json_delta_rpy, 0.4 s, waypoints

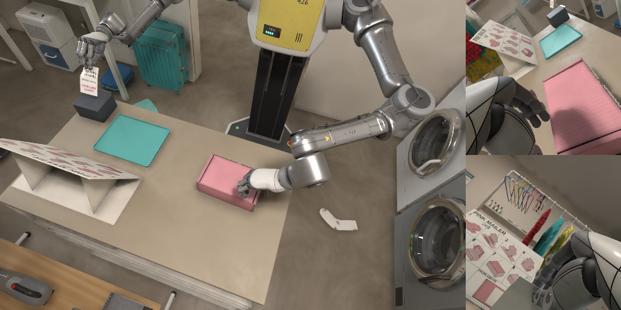R 439 -688 195, 76 2 -64, 64 2 76, 0, tips 18 45 133, 25 56 135, 6 57 135, -11 53 130. L 697 83 140, -1 -3 -100, -13 99 -3, 48, tips 13 -19 134, 25 -83 135, 6 -83 135, -11 -84 131. Base. Camera 1080 91 896, -53 -14 -84, -32 94 5

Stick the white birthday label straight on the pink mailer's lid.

{"right": {"position": {"x": -0.3, "y": 1.3, "z": 0.9}, "rotation": {"roll": 0.0, "pitch": -0.1, "yaw": 0.0}, "thumb": {"thumb_x": -0.5, "thumb_y": 11.0, "thumb_z": -4.0}, "index": {"index_x": -1.9, "index_y": -6.6, "index_z": -2.7}, "middle": {"middle_x": 0.4, "middle_y": -3.8, "middle_z": -1.7}, "ring": {"ring_x": 0.1, "ring_y": -0.5, "ring_z": 0.6}}, "left": {"position": {"x": -0.2, "y": 0.1, "z": 0.2}, "grip": 0.47, "thumb": {"thumb_x": 0.1, "thumb_y": 0.4, "thumb_z": 0.0}, "index": {"index_x": -0.8, "index_y": 0.2, "index_z": 0.0}, "middle": {"middle_x": 0.0, "middle_y": 0.4, "middle_z": 0.0}, "ring": {"ring_x": 0.0, "ring_y": -0.5, "ring_z": 0.0}}, "base": {"forward": 0.0, "left": -0.1, "turn_left": 0.0}}
